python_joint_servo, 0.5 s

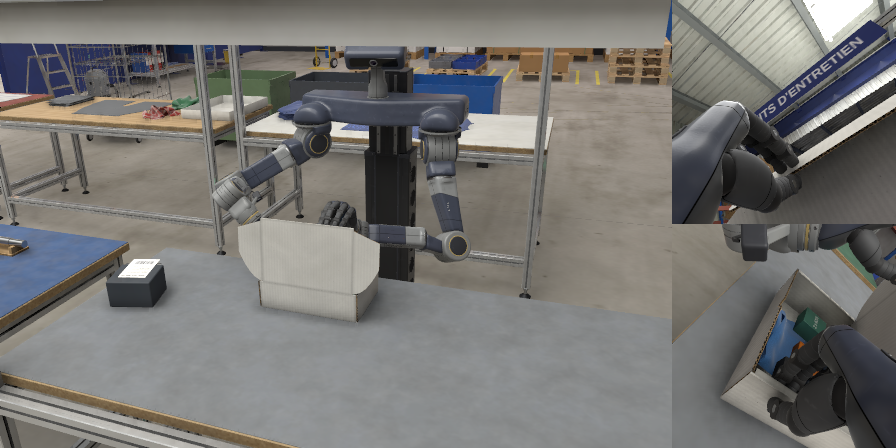R joints 43 67 -69 75 103 -83 -64, 509 -129 69, 0 14 -99, -1 99 14, 5, tips 15 35 124, 21 55 126, 4 56 126, -13 56 122, -28 90 109. L joints 23 28 -74 94 -96 -55 100, 573 27 219, 100 2 -5, -5 0 -100, 6, tips 16 -34 124, 21 -54 126, 4 -56 128, -14 -53 124, -27 -51 109. Torso joints 485. Base. Camera 1872 579 793, -86 -34 -37, -36 93 -3
right.servo_j([0.745, 1.174, -1.204, 1.315, 1.790, -1.440, -1.114])
right.gripper.move(0.005)
right.move_thumb(0.015, 0.035, 0.124)
right.move_index(0.021, 0.055, 0.126)
right.move_middle(0.004, 0.056, 0.126)
right.move_ring(-0.013, 0.056, 0.122)
right.move_little(-0.028, 0.090, 0.109)
left.servo_j([0.401, 0.491, -1.283, 1.649, -1.682, -0.960, 1.746])
left.gripper.move(0.006)
left.move_thumb(0.016, -0.034, 0.124)
left.move_index(0.021, -0.054, 0.126)
left.move_middle(0.004, -0.056, 0.128)
left.move_ring(-0.014, -0.053, 0.124)
left.move_little(-0.027, -0.051, 0.109)
torso.move(0.485)
base.move(0.000, 0.000, 0.000)

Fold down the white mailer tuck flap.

right.servo_j([0.747, 1.179, -1.199, 1.319, 1.793, -1.444, -1.106])
right.gripper.move(0.006)
right.move_thumb(0.015, 0.034, 0.124)
right.move_index(0.021, 0.057, 0.126)
right.move_middle(0.003, 0.057, 0.126)
right.move_ring(-0.013, 0.058, 0.122)
right.move_little(-0.028, 0.091, 0.109)
left.servo_j([0.263, 0.351, -1.021, 1.652, -1.822, -0.808, 1.777])
left.move_thumb(0.016, -0.033, 0.124)
left.move_index(0.021, -0.055, 0.126)
left.move_middle(0.004, -0.057, 0.128)
left.move_ring(-0.014, -0.054, 0.124)
left.move_little(-0.027, -0.052, 0.109)
torso.move(0.484)
